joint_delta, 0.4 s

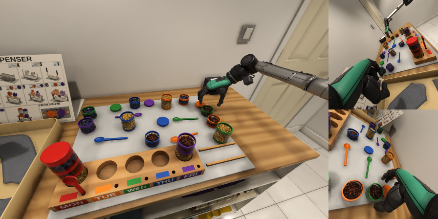R joints 101 61 -98 64 127 -67 -64, 585 -375 83, 0 1 -100, 51 86 1, 69, tips 15 5 124, 24 89 125, 6 89 125, -10 40 66, -21 40 59. L joints 68 74 -38 78 124 -89 -61, 493 389 211, 8 -23 -97, -35 90 -24, 10, tips 18 -29 106, 18 -65 108, 6 -43 74, -10 -40 66, -21 -39 60. Torso joints 236. Base. Head -14 31. Camera 146 -22 439, 75 -21 -62, -24 -97 3

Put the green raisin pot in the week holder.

R478504502509500521492499t500500500i500500500m500500500r500500500l500500500 L500500500500500500500501t500500500i500499500m500500500r500501500l500500500 B500500500 E501500
